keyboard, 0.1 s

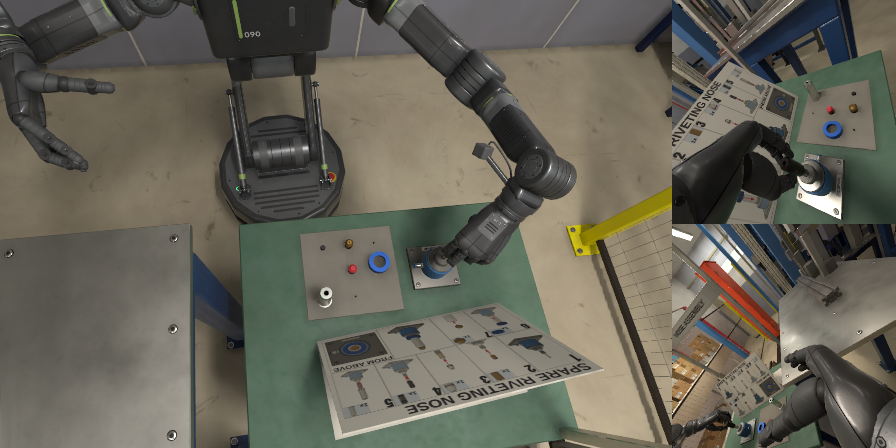R -315 526 344, 95 24 -19, -23 13 -97, 96, tips 15 -12 123, 21 106 124, 4 106 125, -13 107 122, -28 104 102. L 295 760 240, -3 100 -2, 68 4 73, 17, tips 15 -29 125, 25 -62 127, 6 -60 126, -10 -43 56, -22 -42 51. Base. Camera 911, 7 93 35, 100 -7 0

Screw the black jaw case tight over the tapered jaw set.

R> a1 L> d11 s1 z8 thumb 0 3 0 index 0 -6 -1 middle 0 -3 0 ring 0 1 2
